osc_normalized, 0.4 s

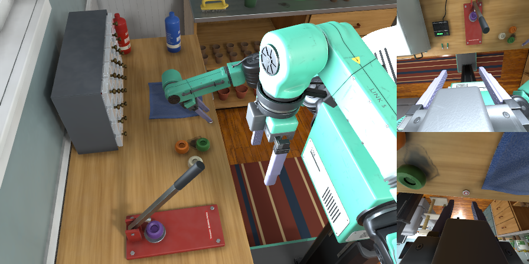R 337 -506 57, -57 -1 -82, 0 -100 1, 43. L 332 24 502, 0 2 -100, 1 -100 -2, 80. Camera 500 342 984, -10 -63 -77, -99 14 0

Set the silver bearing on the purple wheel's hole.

[-0.043, -0.045, -0.035, 0.025, 0.068, -0.026, -0.08, 0.000, 0.000, 0.000, 0.000, 0.000, 0.000, -1.00]
